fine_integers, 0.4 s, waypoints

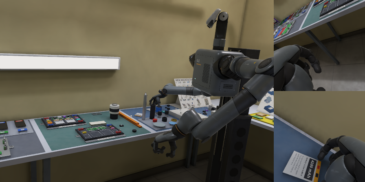R 195 -670 31, 17 10 -98, 42 -91 -3, 36, tips 17 10 113, 27 82 115, 6 43 74, -13 40 66. L 438 339 100, 1 0 -100, -84 55 -1, 16, tips 17 -24 108, 26 -69 109, 6 -44 75, -13 -40 66. Base. Camera 765 1242 588, -20 -96 -21, -98 19 8
19550,-66972,3103,-29915,-6503,-2885,3626,1674,1013,11335,2707,8243,11519,560,4335,7438,-1310,4009,6633,43837,33933,9994,-14951,27556,-107,1627,1733,-2365,10755,2597,-6889,10910,560,-4394,7478,-1309,-3998,6633,0,0,0

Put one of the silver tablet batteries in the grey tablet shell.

22498,-67067,58,-29905,-6460,-2893,3596,1686,1016,11338,2699,8204,11471,560,4336,7449,-1332,4025,6565,43851,33920,9979,-14953,27560,-105,1624,1738,-2309,10758,2582,-6941,10845,560,-4383,7434,-1331,-4007,6592,13,0,0
